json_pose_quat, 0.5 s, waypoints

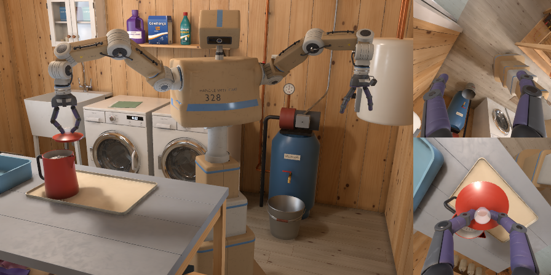R 154 -700 232, 0 0 -100, 0 100 0, 19, tips 0 -18 145, 0 18 145. L 447 452 296, 0 0 -100, 0 -100 0, 126, tips 0 75 146, 0 -74 147. Camera 1674 -679 649, -89 33 -30, 35 94 1
{"right": {"position": [0.154, -0.700, 0.232], "rotation": [0.002, -0.001, -1.000, 0.000], "gripper": 0.019, "thumb": [0.000, -0.018, 0.145], "index": [0.000, 0.018, 0.145]}, "left": {"position": [0.447, 0.452, 0.296], "rotation": [0.000, -1.000, -0.001, 0.000], "gripper": 0.126, "thumb": [0.000, 0.075, 0.146], "index": [0.000, -0.074, 0.147]}}

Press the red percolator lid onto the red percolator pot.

{"right": {"position": [0.233, -0.742, 0.221], "rotation": [0.001, -0.001, -1.000, -0.001], "gripper": 0.005, "thumb": [0.000, -0.004, 0.140], "index": [0.000, -0.003, 0.136]}, "left": {"position": [0.448, 0.450, 0.296], "rotation": [0.001, -1.000, -0.001, 0.000]}}
